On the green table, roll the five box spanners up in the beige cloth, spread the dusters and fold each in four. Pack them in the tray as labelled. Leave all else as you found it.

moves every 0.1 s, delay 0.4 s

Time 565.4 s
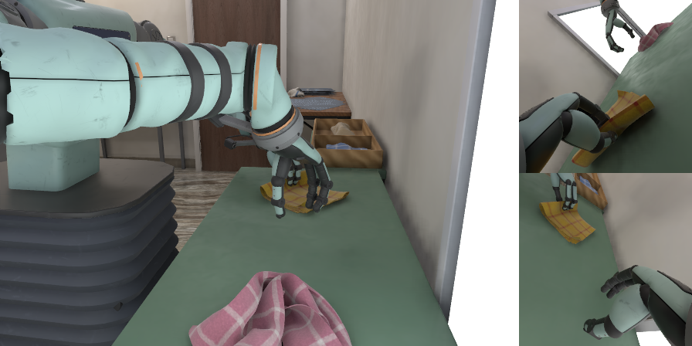C517 R511550381495600497580506560046t513510604i518569605m503569605e451502308 L513567458523592468446539574007t513470604i518450605m504450605e456524554

L498499502506500504500t500502500i500498500m500498500
L497498503506500504500t500507500i500493500m500493500
L497498503506500504500t500502500i500498500m500498500
L497498502506500505500t500507500i500493500m500494500
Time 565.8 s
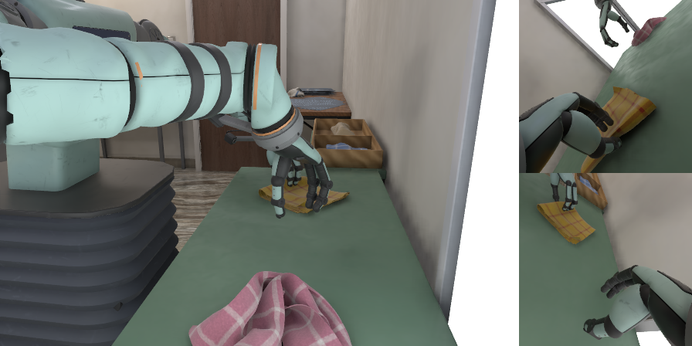C517 R511550381495600497580506560046t513510604i518569605m503569605e451502308 L512567459518595476445530578020t513477604i518444605m503444605e461520553

L498497502506500505500t500503500i500498500m500498500
L498491501506500504500t500507500i500494500m500494500
L499483499505500503500t500502500i500498500m500498500
L499480499504500503500t500506500i500494500m500494500
